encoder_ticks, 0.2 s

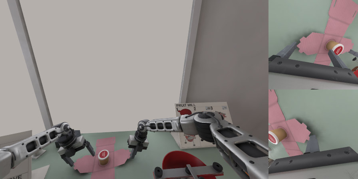R joints 81 36 -108 71 -71 53 -145, 532 -172 26, 4 34 -94, -13 -93 -34, 0. L joints 79 10 -101 31 -65 70 -172, 595 97 50, -5 -33 -94, -13 -93 34, 110. Torso joints 432. Base. Camera 127 -33 554, 90 -34 -27, -35 -94 0
2973,2453,814,2852,1239,2650,395,0,2944,2156,900,2404,1312,2846,91,110,432,0,0,2048

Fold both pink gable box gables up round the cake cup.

2947,2486,862,2860,1295,2633,330,0,2908,2180,1080,2417,1208,2898,85,110,432,0,0,2048
